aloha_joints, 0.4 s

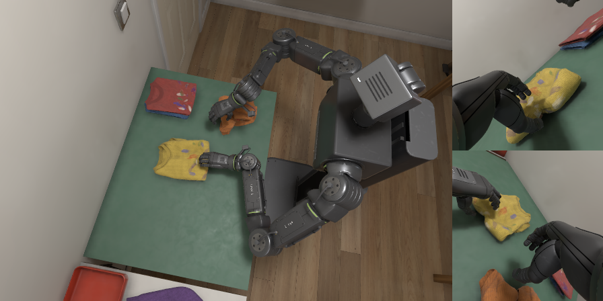R joints 60 43 -74 122 41 -71 50, 475 -68 127, 3 1 -100, 88 47 3, 44, tips 13 11 104, 18 67 105, 3 67 105, -10 68 102, -23 70 91. L joints 35 38 -76 118 -23 -76 85, 494 91 47, 49 0 -87, -87 -1 -49, 45, tips 13 -10 104, 17 -67 105, 4 -68 105, -11 -68 102, -23 -69 92. Torso joints 707. Base. Camera 417 459 1155, 1 -36 -93, -98 -20 7
[0.615, 0.667, -1.331, 2.056, -0.401, -1.321, 1.478, 0.55, 0.013, -0.010, 0.104, 0.017, -0.067, 0.105, 0.004, -0.068, 0.105, -0.011, -0.068, 0.102, -0.023, -0.069, 0.092, 1.055, 0.751, -1.285, 2.132, 0.709, -1.237, 0.871, 0.54, 0.013, 0.011, 0.104, 0.018, 0.067, 0.105, 0.003, 0.067, 0.105, -0.010, 0.068, 0.102, -0.023, 0.070, 0.091, 0.707, 0.000, 0.000, 0.000]

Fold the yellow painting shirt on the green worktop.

[0.602, 0.710, -1.232, 2.147, -0.224, -1.333, 1.348, 0.55, 0.013, -0.010, 0.104, 0.017, -0.068, 0.105, 0.004, -0.068, 0.105, -0.011, -0.068, 0.102, -0.023, -0.069, 0.091, 1.040, 0.704, -1.301, 2.106, 0.661, -1.253, 0.909, 0.55, 0.013, 0.011, 0.104, 0.018, 0.068, 0.105, 0.003, 0.068, 0.105, -0.010, 0.068, 0.102, -0.023, 0.070, 0.091, 0.708, 0.000, 0.000, 0.000]
